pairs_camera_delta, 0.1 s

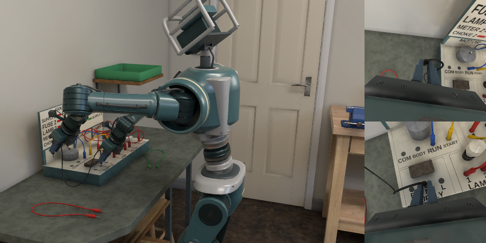R -347 165 1672, -54 72 45, 41 -25 88, 11. L -507 110 1524, -59 65 48, 45 -23 86, 11. Base. Camera 701, 1 -96 -27

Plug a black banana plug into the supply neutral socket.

R: position x=+0 y=+5 z=+1 rotation rx=-0.1 ry=+0.0 rz=-0.2 grip=-11 | L: position x=+0 y=+0 z=+0 grip=-11 | base forward=+0 left=+0 turn_left=+0.0
